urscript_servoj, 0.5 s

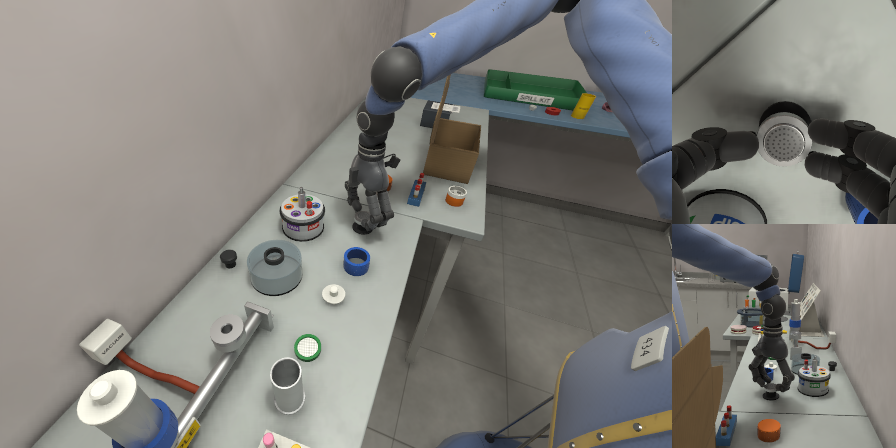R joints 131 38 -127 119 -66 22 14, 667 -214 36, 0 0 -100, -88 48 0, 38, tips 0 -32 159, 15 29 161, -15 29 160. Torso joints 443. Camera 393 352 545, 41 -64 -65, -83 -56 3
servoj([2.2845, 0.6567, -2.2204, 2.0807, -1.1565, 0.3889, 0.2478])
rq_move(191)
set_thumb([0.000, -0.032, 0.159])
set_index([0.015, 0.029, 0.161])
set_middle([-0.015, 0.029, 0.160])
set_torso([0.443])

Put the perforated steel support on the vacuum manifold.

servoj([2.3438, 0.6439, -2.2030, 2.0639, -1.1837, 0.4642, 0.2323])
rq_move(216)
set_thumb([0.000, -0.024, 0.156])
set_index([0.015, 0.022, 0.158])
set_middle([-0.015, 0.022, 0.158])
